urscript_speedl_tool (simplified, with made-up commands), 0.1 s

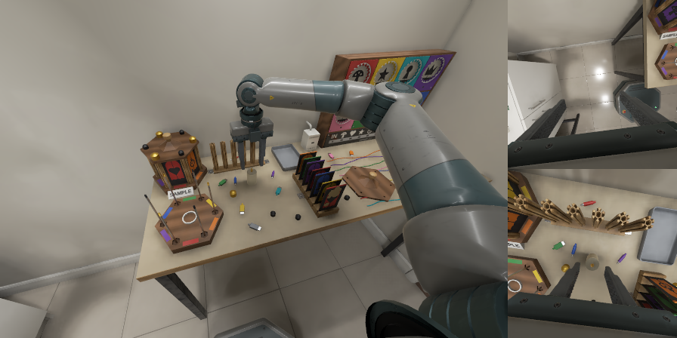R -6 426 500, 0 100 0, 96 0 27, 58. L -625 232 157, 0 100 0, 96 0 28, 128. Base. Head -16 42. Camera 527, 0 67 74, 100 0 0

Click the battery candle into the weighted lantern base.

right: speedl(in_tool([-0.005, 0.003, 0.111, 0.00, 0.00, 0.00]), a=5)
right: rq_move(139)
left: speedl(in_tool([0.000, 0.000, 0.000, 0.00, 0.00, 0.00]), a=5)
left: rq_move(0)
set_base([0.000, 0.000, 0.00])
set_head([0.00, 0.00])
